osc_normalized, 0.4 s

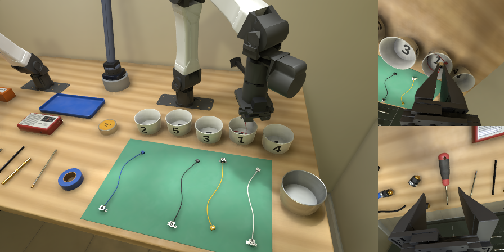R 399 -297 113, -9 0 -100, 2 100 0, 75. L 185 511 73, -5 -1 -100, -31 95 1, 11. Camera 722 505 488, -72 -22 -66, -25 97 -5

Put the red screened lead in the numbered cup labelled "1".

[0.000, 0.000, 0.000, 0.000, 0.000, 0.000, -1.00, 0.039, -0.032, -0.182, 0.022, -0.068, 0.160, 0.77]
